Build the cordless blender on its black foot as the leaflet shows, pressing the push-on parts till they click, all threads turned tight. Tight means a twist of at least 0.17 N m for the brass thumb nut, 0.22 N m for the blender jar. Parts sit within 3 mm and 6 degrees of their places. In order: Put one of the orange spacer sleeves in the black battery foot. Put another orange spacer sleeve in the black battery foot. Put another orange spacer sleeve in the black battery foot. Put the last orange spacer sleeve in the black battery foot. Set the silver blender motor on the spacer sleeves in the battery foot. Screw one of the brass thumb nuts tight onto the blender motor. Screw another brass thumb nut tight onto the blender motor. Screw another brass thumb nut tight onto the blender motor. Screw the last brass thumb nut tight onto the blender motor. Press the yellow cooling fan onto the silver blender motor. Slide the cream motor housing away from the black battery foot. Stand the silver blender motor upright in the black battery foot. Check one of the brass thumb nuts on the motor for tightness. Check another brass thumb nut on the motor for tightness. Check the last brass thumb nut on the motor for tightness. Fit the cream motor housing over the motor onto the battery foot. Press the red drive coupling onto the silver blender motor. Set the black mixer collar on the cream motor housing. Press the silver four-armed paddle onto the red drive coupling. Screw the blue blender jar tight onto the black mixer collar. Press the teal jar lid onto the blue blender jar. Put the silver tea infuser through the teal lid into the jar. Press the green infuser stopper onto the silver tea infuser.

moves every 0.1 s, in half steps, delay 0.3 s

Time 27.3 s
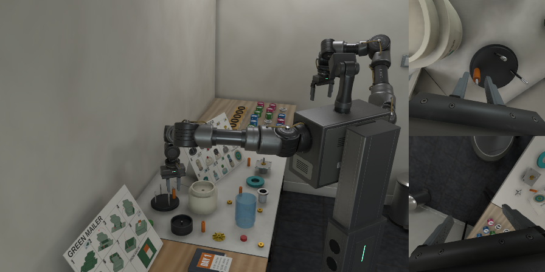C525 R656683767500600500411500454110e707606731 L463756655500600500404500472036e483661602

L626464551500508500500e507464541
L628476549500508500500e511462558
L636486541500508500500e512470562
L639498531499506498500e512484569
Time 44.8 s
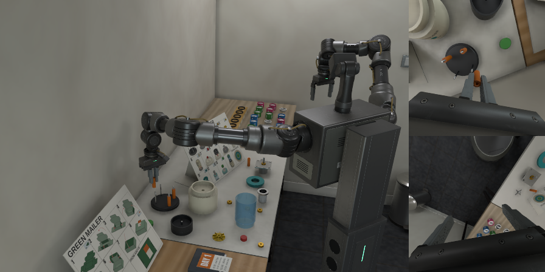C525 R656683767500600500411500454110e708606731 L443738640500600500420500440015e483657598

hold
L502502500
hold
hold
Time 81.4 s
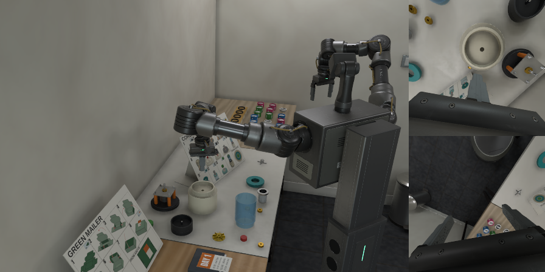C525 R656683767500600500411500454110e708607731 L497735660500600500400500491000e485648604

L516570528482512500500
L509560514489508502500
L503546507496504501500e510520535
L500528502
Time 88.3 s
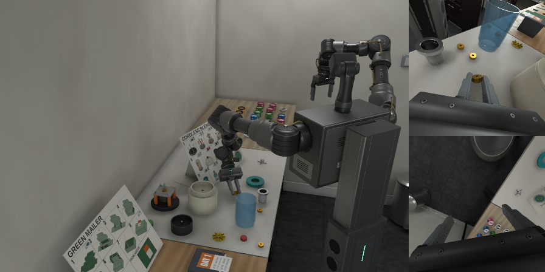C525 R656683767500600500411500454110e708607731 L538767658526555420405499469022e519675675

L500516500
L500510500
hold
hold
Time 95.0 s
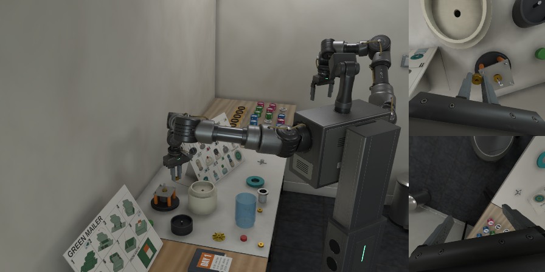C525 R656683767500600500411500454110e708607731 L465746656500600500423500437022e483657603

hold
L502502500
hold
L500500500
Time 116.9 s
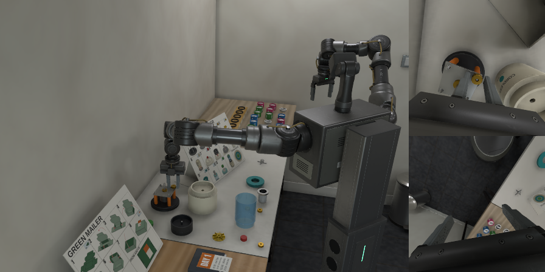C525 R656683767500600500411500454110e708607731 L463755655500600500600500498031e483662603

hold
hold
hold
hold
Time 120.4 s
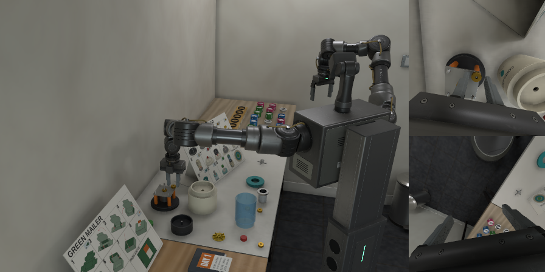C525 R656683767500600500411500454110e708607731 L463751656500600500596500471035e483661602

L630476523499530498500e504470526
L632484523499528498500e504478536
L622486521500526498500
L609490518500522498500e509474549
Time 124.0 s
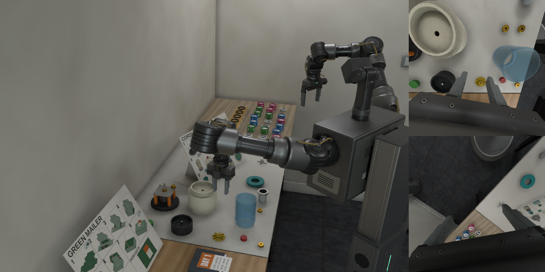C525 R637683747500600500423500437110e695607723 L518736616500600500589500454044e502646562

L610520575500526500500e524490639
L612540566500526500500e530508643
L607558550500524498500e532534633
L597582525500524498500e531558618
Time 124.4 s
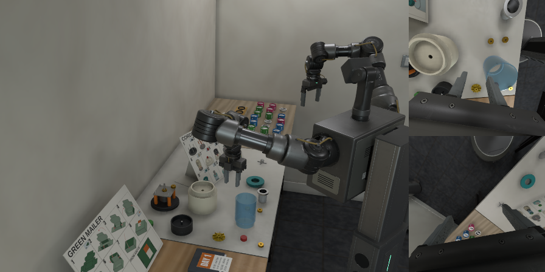C525 R637683747500600500423500437110e695607723 L532733627500600500582500443044e504641579

L581600505502526499500
L562606488500524500500
L545598482500520500500
L528578486502512500500
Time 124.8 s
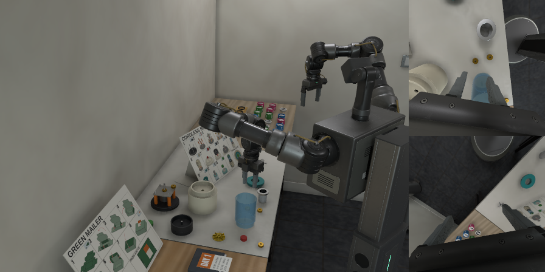C525 R637683747500600500423500437110e695607723 L553743638500600500572500430044e510646605

L516560492502506499500
L507536497
L502518499
hold
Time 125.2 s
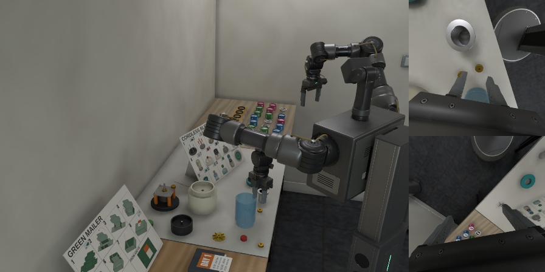C525 R637683747500600500423500437110e695607723 L562762635500600499562500421044e513663617

hold
hold
hold
hold
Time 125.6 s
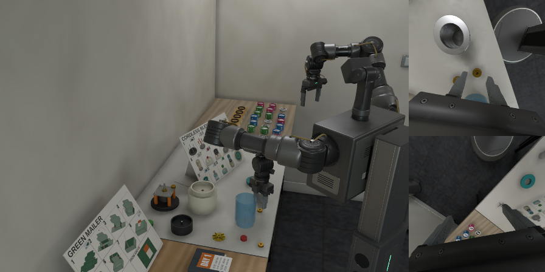C525 R637683747500600500423500437110e695607723 L563767635500600500561500421044e513668617

L498500501
hold
L500498502
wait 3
L500520498
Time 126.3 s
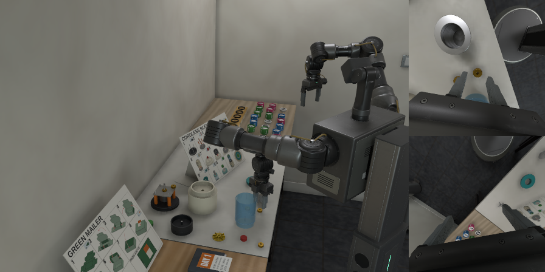C525 R637683747500600500423500437110e695607723 L563767635500600500561500421044e513668617

L500536498
L500544498
L500536500e503526503
L500522500500502500500
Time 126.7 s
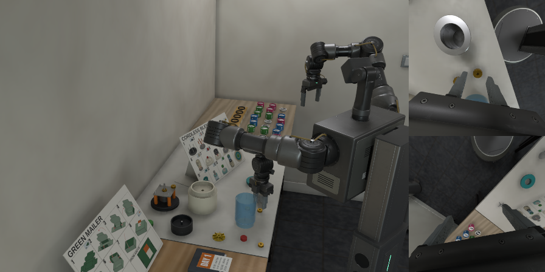C525 R637683747500600500423500437110e695607723 L563768635500600500561500421044e513669617

hold
hold
L500500498500500500460
L500500500500500500460
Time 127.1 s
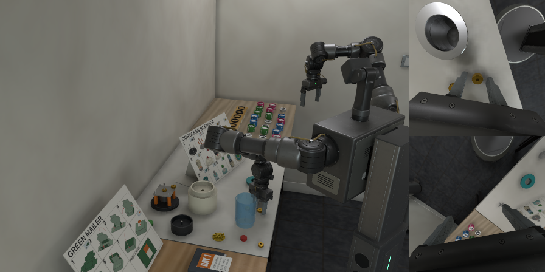C525 R637683747500600500423500437110e695607723 L563774635500600500560500420044e513674617

L500500500500500500460
L500500500500500500468
hold
hold
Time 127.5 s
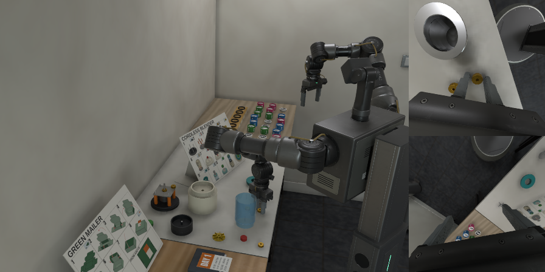C525 R637683747500600500423500437110e695607723 L563774635500600500560500420025e513674617

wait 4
L500480500500494502500
L500460500500486502500
L500446500500472500500
L500444500500458500500
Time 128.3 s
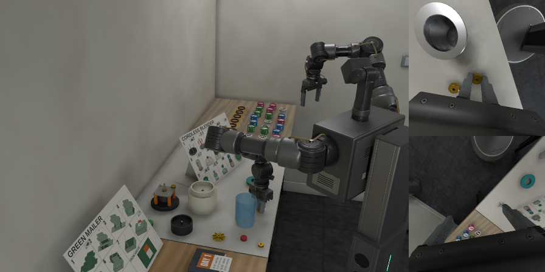C525 R637683747500600500423500437110e695607723 L563774635500600500560500420020e513674617

L500444500500448500500
L500442500500444500500
L502446500500446500500
L500456500500456500500
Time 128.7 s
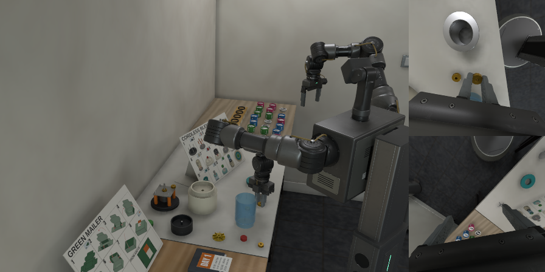C525 R637683747500600500423500437110e695607723 L563765635500600500576500435020e513667617

L500474500500474500500e502470499
hold
L500498500498498500500
hold
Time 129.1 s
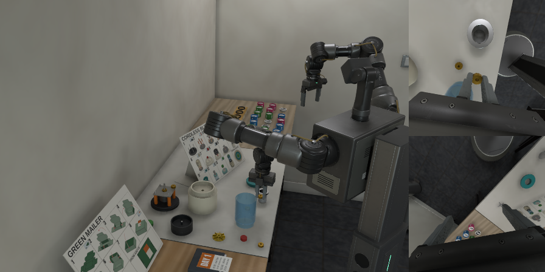C525 R637683747500600500423500437110e695607723 L563755635500600500593500462020e513658616

hold
hold
B504500503
B515500513
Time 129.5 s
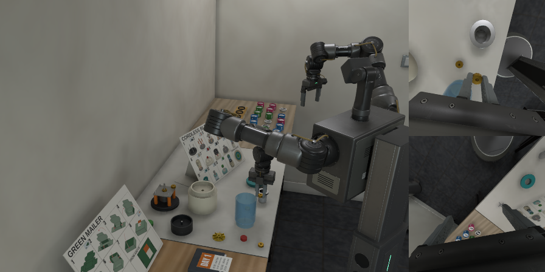C525 R637683747500600500423500437110e695607723 L563754635500600500593500464020e514656616

B531501527
R490504506 L495504503 B546502543
B556503552
L489506502 B558503553
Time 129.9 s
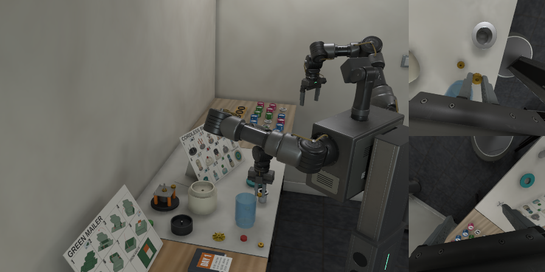C525 R634682749499600500423500436110e693607725 L561754636500600500594500465020e512656618

B554503549
B543503541
B528502527
B512502512
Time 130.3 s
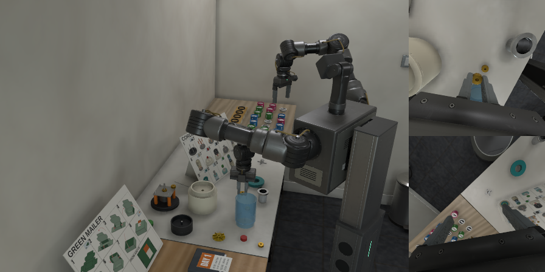C525 R596684763500600500432500426110e663607744 L540755641501600499598499478020e497656615

R511496496 L507496497
hold
hold
hold
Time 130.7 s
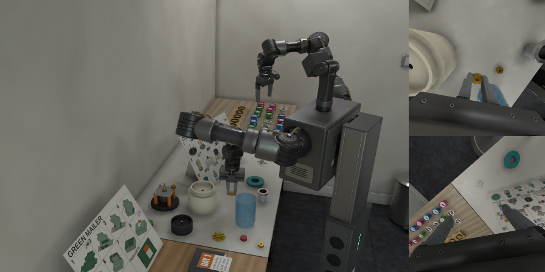C525 R579683766501600500438500422110e641607754 L531755640501600500599499485020e487656611

hold
hold
hold
L500496498500498500500 B500500500
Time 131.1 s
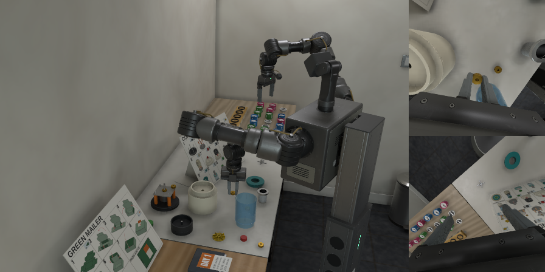C525 R581683765500600500437500422110e642607754 L532755641500600500599500484020e487656612

L492484500500484500500
L480468499500468500500
L469448501500452500500
L459436499500440500500
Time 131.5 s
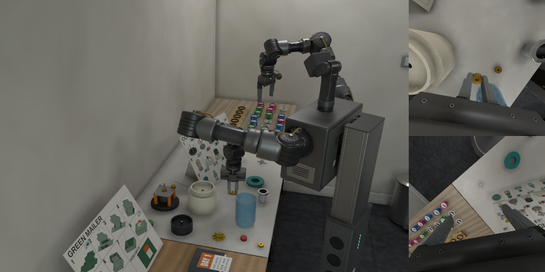C525 R581683765500600500437500422110e642607754 L532754640500600500599500485020e487656612

L447430498500428500500
L434430499500420500500e500442430
L420442497498416500500e500452430
L408456499498414501500
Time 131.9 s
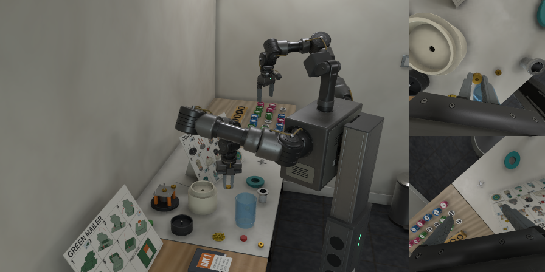C525 R581683765500600500437500422110e642607754 L525744641500600500598500518020e486649605

L402478499500414502500
L397494500500414502500
L396508498500414500500
L398518498500416500500
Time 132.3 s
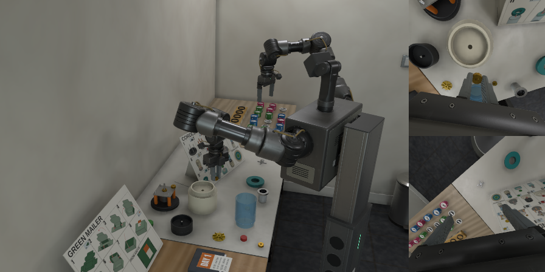C525 R581683765500600500437500422110e642607754 L510734640501600499574500567020e486640592

L398524498500414502500e492524482
L398524498500414502500e495522497
L400524499500416502500
L403524500500418502500
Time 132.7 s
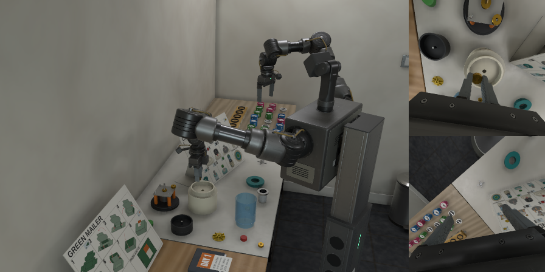C525 R581683765500600500437500422110e642607754 L488736640501600500518500598020e484645583

L412526500500426502500
L424526498500436502500
L440528500500450502500
L454530501500464502500
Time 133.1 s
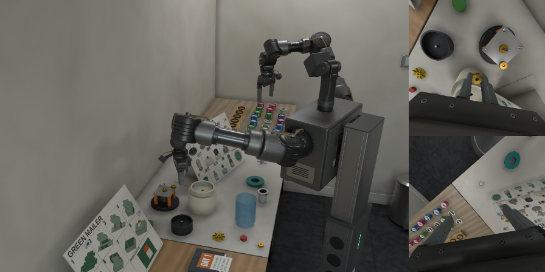C525 R581683765500600500437500422110e642607754 L469741639501600500465501594020e483650584

L473532502500480502500
L485534501
L496524501
L498516500
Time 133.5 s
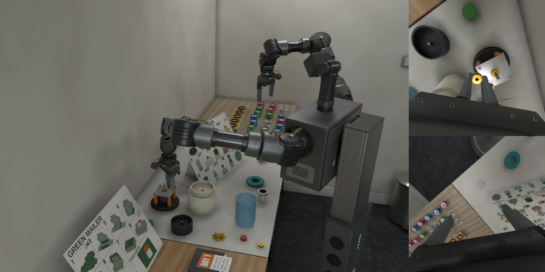C525 R581683765500600500437500422110e642607754 L460746639501600500442501581020e482654587

hold
hold
hold
L500500500
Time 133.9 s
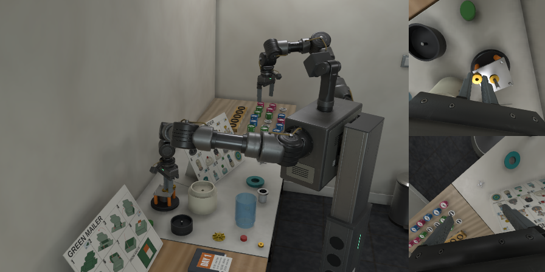C525 R581683765500600500437500422110e642607754 L459750639500600500441500580020e482657588

L500504502
L500510502
L499512504
L500512502
L502512500
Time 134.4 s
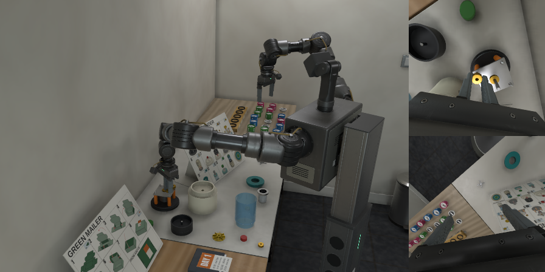C525 R581683765500600500437500422110e642607754 L459751639500600500441500581020e482657588

L502514499
L500516500
L498512500
L500512500
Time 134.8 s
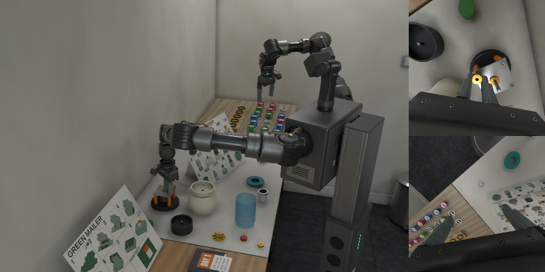C525 R581683765500600500437500422110e642607754 L459753640500600500441500581020e482659589

L500516500
L498502500
hold
hold
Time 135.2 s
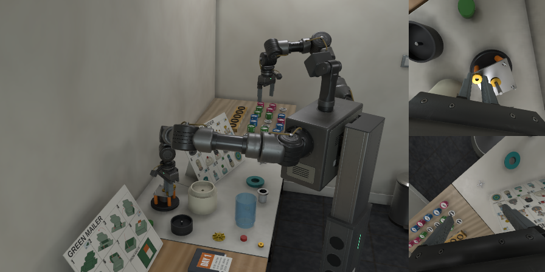C525 R581683765500600500437500422110e642607754 L459754640500600500441500581020e482660589

hold
hold
hold
L500502500500546500500
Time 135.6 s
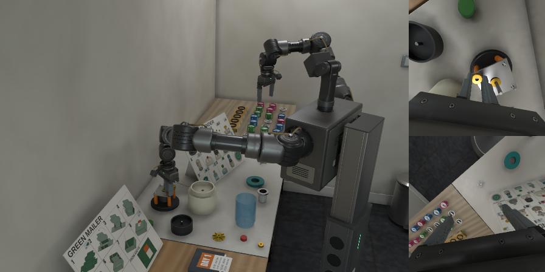C525 R581683765500600500437500422110e642607754 L459754640500600500441500581020e482660589

L500504500502592500500
L500504500502622500500
L500504502500624500500
L500504502500624500500e502490509
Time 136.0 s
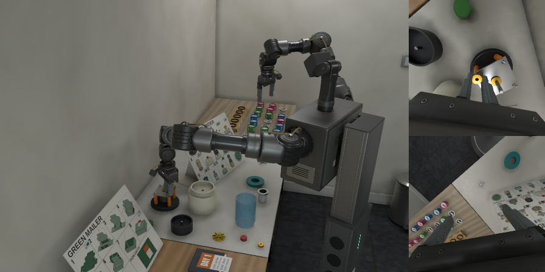C525 R581683765500600500437500422110e642607754 L459754640500600500455500589020e482660589

L500504502500626500500e500500500
L500504502500626500500
L500504502500626500500e499504496
L501504502500624500500
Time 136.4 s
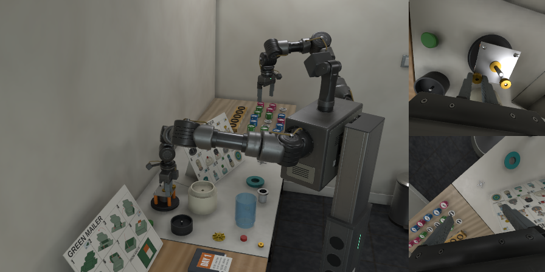C525 R581683765500600500437500422110e642607754 L459754639500600500533500594020e482657590

L501504502500624500500e499504496
L501504502500626498500
L501504502500628498500e499510498
L502504500500628500500
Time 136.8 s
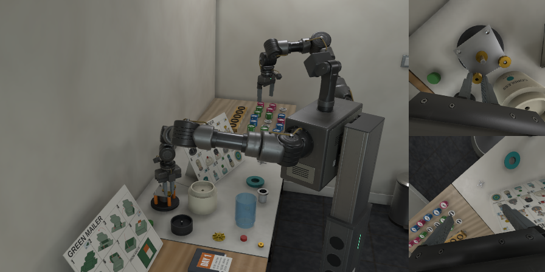C525 R581683765500600500437500422110e642607754 L459754639500600500591500541020e482657590

L502504500500626500500e499506496
L502504500500624500500
L502504500500618500511
L504504501500580500500
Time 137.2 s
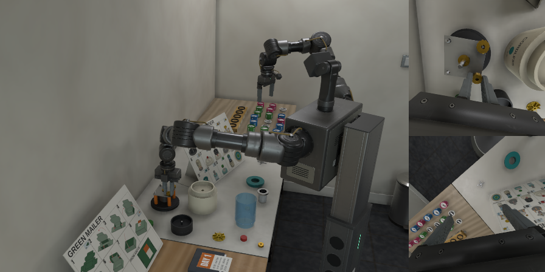C525 R581683765500600500437500422110e642607754 L459754639500600500592500461020e482657590

hold
L500500502500508500500
L498498500500492500500
L500498500500452500500
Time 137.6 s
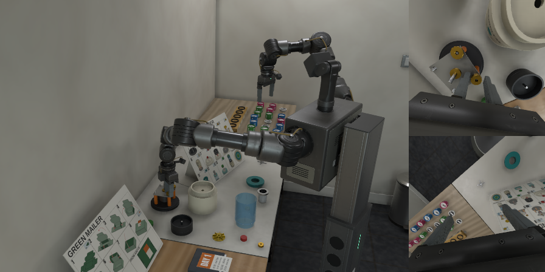C525 R581683765500600500437500422110e642607754 L459755639500600500549500413031e483655591

L500498500500404500500
L500498500500374500500
L500500500500364500500
L500500500500364500500
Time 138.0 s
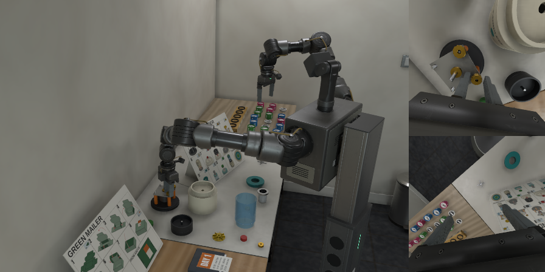C525 R581683765500600500437500422110e642607754 L459755640500600500563500423031e482656591

L500502500500364500500
L500500500500364500500
L500500500500366500500e499504496
L500500500500366500500
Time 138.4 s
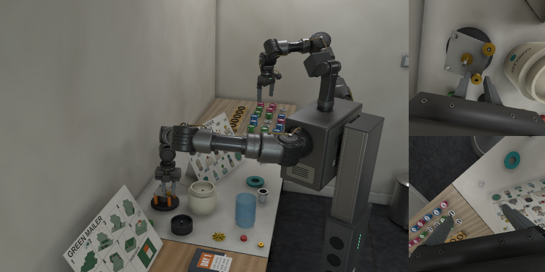C525 R581683765500600500437500422110e642607754 L459755640500600500600500500031e482661589

L500498500500366500500e500492500
L502500499500366500500
L500500500500364500500e500494500
L500502498500364500500
